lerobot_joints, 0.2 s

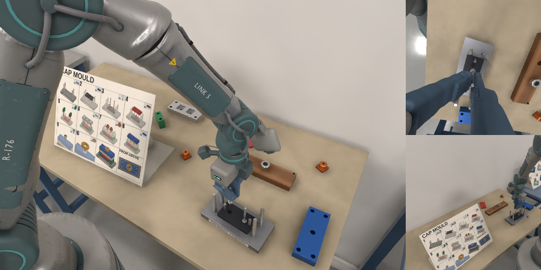R joints 15 27 120 0 33 64, 475 -118 127, 0 0 -100, 98 19 0, 4. Torso joints 246. Base. Camera 154 -426 758, 45 57 -69, 75 -66 -6
{"j1.pos": 14.9, "j2.pos": 26.9, "j3.pos": 119.5, "j4.pos": 0.4, "j5.pos": 33.5, "j6.pos": 64.1, "grip.pos": 5, "t1.pos": 246.3, "forward.pos": 0.0, "left.pos": 0.0, "turn_left.pos": 0.0}

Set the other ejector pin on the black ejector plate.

{"j1.pos": 14.7, "j2.pos": 30.5, "j3.pos": 120.2, "j4.pos": 0.0, "j5.pos": 29.2, "j6.pos": 64.5, "grip.pos": 0, "t1.pos": 246.3, "forward.pos": 0.0, "left.pos": 0.0, "turn_left.pos": 0.0}
